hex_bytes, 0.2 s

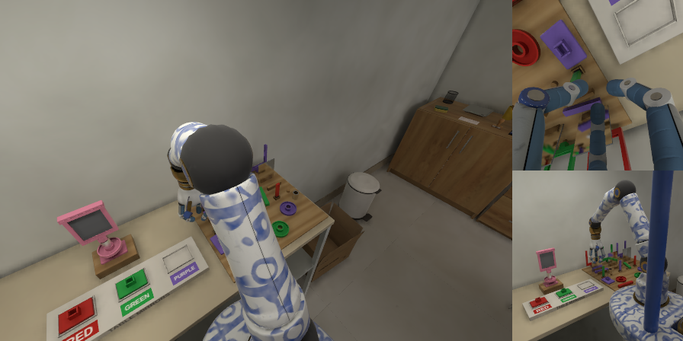R -199 603 476, 0 100 0, -91 0 41, 25, tips 0 -21 147, 18 10 146, -18 10 147. Base. Camera 1618, 0 65 76, 100 0 0

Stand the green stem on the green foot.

67D74B84E800800800D24800800800800800800800800800800800800
